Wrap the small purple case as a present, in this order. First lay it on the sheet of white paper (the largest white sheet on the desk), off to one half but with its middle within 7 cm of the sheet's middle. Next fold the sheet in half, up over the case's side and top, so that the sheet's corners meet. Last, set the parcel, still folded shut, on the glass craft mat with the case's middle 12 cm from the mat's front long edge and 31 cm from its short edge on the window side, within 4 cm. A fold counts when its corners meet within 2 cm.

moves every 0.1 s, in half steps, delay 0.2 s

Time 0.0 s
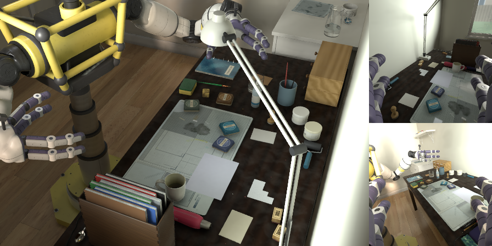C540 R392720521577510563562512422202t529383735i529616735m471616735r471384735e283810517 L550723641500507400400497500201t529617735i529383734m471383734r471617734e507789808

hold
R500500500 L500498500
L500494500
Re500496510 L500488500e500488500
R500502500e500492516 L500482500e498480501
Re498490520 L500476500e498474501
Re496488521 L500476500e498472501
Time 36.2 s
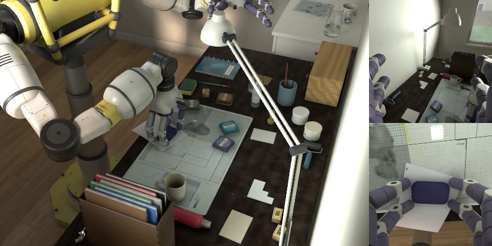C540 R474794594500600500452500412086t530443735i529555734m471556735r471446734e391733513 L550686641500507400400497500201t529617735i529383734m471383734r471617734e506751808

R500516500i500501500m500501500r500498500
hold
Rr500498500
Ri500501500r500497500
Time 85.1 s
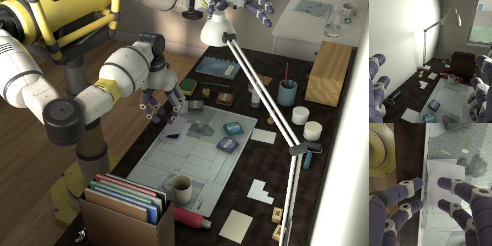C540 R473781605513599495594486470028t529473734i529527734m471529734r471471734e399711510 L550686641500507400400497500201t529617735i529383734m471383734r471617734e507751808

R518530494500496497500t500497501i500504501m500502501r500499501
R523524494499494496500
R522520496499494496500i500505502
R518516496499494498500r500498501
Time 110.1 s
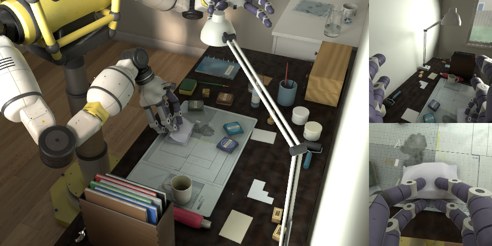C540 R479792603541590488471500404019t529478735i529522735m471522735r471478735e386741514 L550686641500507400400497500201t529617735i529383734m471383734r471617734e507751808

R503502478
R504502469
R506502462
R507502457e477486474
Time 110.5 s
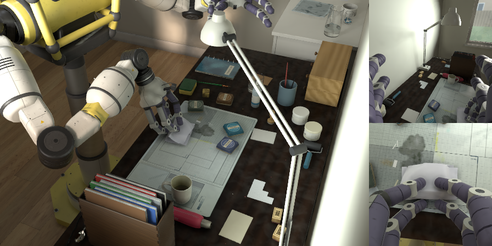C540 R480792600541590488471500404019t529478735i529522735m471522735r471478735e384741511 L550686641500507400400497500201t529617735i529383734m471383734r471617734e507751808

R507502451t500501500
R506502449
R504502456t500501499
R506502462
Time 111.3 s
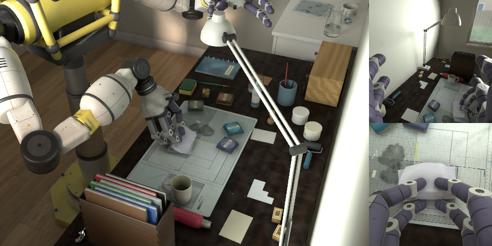C540 R482792584541591488471500404017t529479734i529521734m471522735r471478735e375737503 L550686641500507400400497500201t529617735i529383734m471383734r471617734e507751808

hold
Ri500502501
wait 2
R501502502500496500500
R500502503500492500500
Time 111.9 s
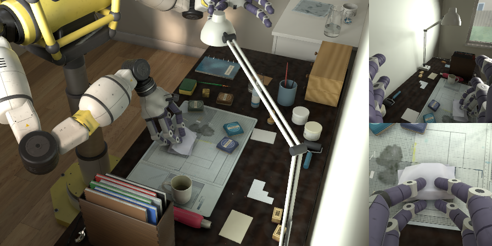C540 R482792583541590488471500404017t529479734i529521734m471522735r471478734e375737503 L550686641500507400400497500201t529617735i529383734m471383734r471617734e507751808

R499502506501488502500
R499502506501488502500t500499500e495488491
R499502506500490500500
R498502504500492500500t500499500
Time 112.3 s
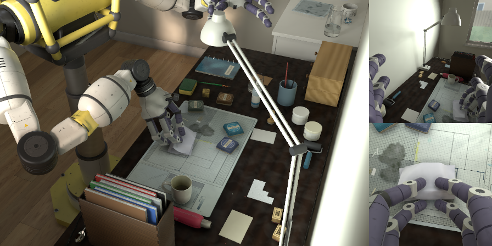C540 R482792584541591490477500403019t529478735i529523735m471522735r471478734e374736502 L550686641500507400400497500201t529617735i529383734m471383734r471617734e507751808

R498498504
R500492503501498502500
R498482501
R496474501t500494500i500505500m500506500r500494501
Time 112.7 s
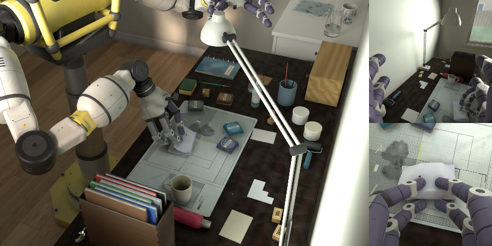C540 R482792585542590492481500402020t529478735i529523735m471522735r471478734e374735501 L550686641500507400400497500201t529617735i529383734m471383734r471617734e507751808

R493464501501500502500t500482500i500517500m500518500r500482501
R491454502501500504500t500472500i500528499m500529500r500471500
R490440503501500504500t500472500i500529500m500530500r500471500e522464496
R487434505501500507500
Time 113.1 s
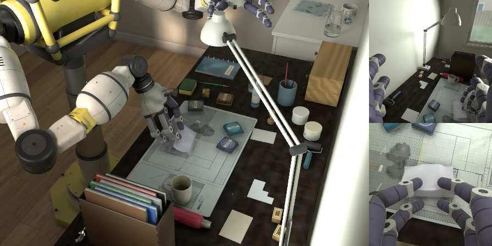C540 R481785585541591492481500402053t529460735i529538735m471538735r471462735e375733500 L550686641500507400400497500201t529617735i529383734m471383734r471617734e507751808

R485432504502500509500
R487440503500500510500
R488454501500500510500
R491468502
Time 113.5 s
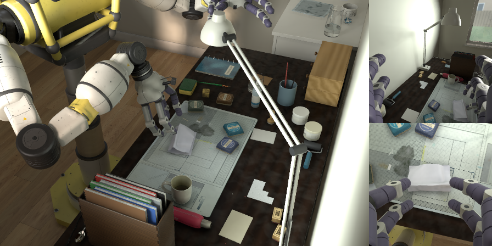C540 R477771586537593493481500402089t529442735i529557735m471558735r471443735e379725500 L550686641500507400400497500201t529617735i529383734m471383734r471617734e507751808

R496482501
hold
hold
hold
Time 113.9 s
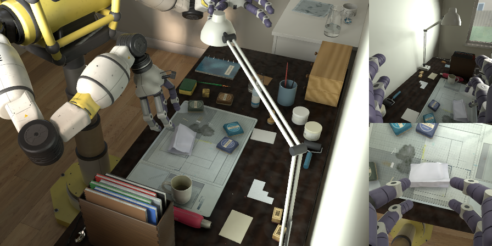C540 R476767586534594494481500402089t529442735i529557735m471558735r471443735e381723500 L550686641500507400400497500201t529617735i529383734m471383734r471617734e507751808

hold
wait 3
R500500500501500502500
hold
hold
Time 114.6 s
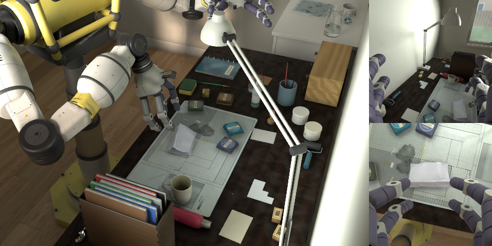C540 R476767586534594494481500402089t529442735i529557735m471558735r471443735e381723500 L550686641500507400400497500201t529617735i529383734m471383734r471617734e507751808

hold
hold
hold
hold
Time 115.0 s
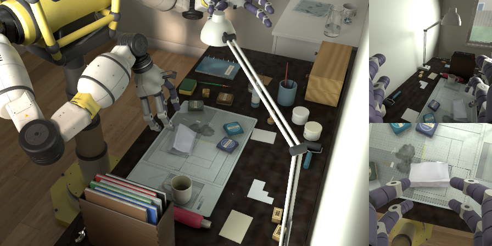C540 R476767586533594494481500402089t529442735i529557735m471558735r471443735e381723500 L550686641500507400400497500201t529617735i529383734m471383734r471617734e507751808

hold
hold
hold
hold
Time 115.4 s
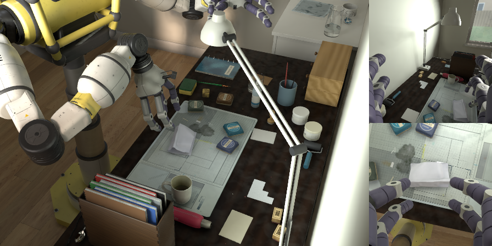C540 R476767586533594494481500402089t529442735i529557735m471558735r471443735e381723500 L550686641500507400400497500201t529617735i529383734m471383734r471617734e507751808

done
